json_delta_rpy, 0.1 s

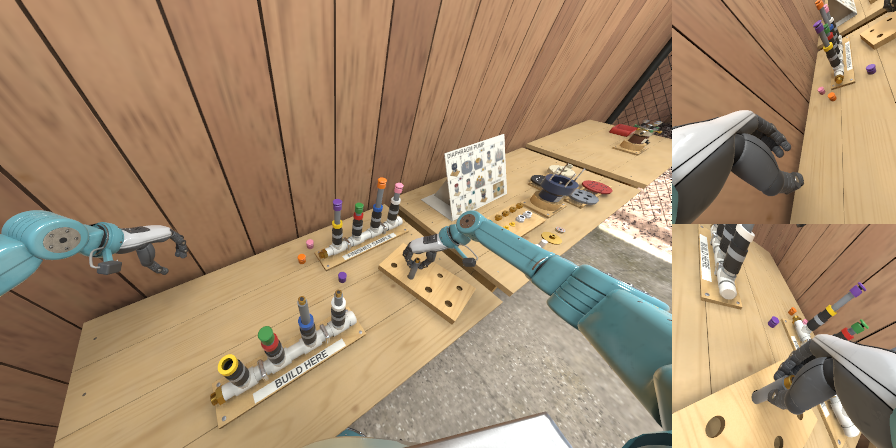R 521 -352 100, 0 -1 -100, 50 87 0, 14, tips 15 31 124, 21 60 125, 4 60 125. L 530 324 258, 2 0 -100, -89 46 -1, 36, tips 15 -21 125, 21 -72 126, 4 -73 126. Base. Camera 122 -14 701, 72 -13 -68, -17 -98 0

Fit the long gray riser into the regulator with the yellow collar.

{"right": {"position": {"x": 0.2, "y": -0.2, "z": 14.6}, "grip": 0.00}}
